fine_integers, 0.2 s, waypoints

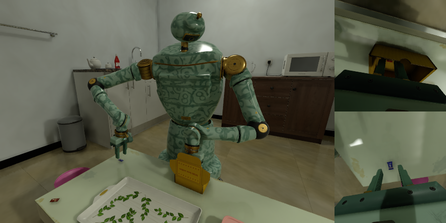R 417 -312 45, -3 -13 -99, 98 -19 0, 42. L 435 79 16, 21 -4 -98, 20 98 1, 23. Base. Camera 1045 196 495, -91 -33 -26, -34 94 -1
41682,-31151,4549,23528,19504,-1611,4173,43494,7928,1614,3001,29150,-222,2262,0,0,0

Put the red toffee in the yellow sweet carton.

41622,-31570,2088,23841,19145,-1628,4173,43473,8010,4955,2948,29150,-241,2966,-11,-4,0
